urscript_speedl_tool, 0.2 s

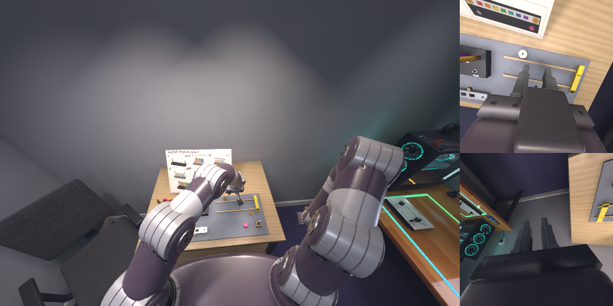R 356 704 295, 33 87 36, -94 31 11, 22. L 16 794 490, -8 95 30, 99 5 10, 31. Base. Camera 931, 0 70 72, 100 0 0

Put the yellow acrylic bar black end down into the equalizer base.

speedl(in_tool([0.124, -0.192, 0.033, -0.01, 0.38, 0.25]), a=5) # right
rq_move(196) # right
speedl(in_tool([-0.095, 0.212, 0.016, -0.04, 0.14, 0.02]), a=5) # left
rq_move(172) # left
set_base([0.000, 0.000, 0.00])
